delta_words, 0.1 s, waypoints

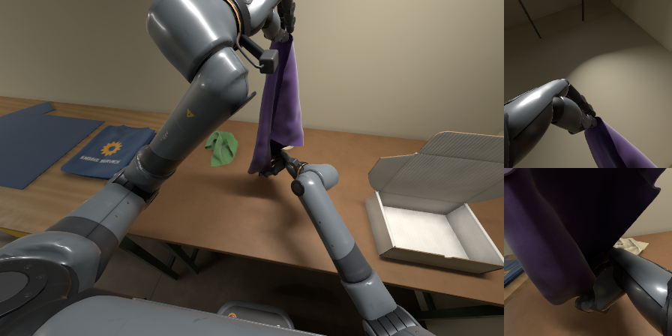R 42 498 442, -81 57 12, 15 0 99, 41, tips 17 15 124, 26 72 125, 6 73 125, -15 72 121. L 63 87 428, 45 58 68, -32 82 -48, 0, tips 18 -37 125, 24 -52 125, 6 -51 126, -13 -47 121. Base. Head 9 49. Camera 624, 0 75 66, 100 0 0

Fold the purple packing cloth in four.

R cw 1 tipright 1 close 16t500509500i500492500m500492500r500492500 L right 0 open 1t503467485i499518492m500511494r500499500 B500500500 E503500
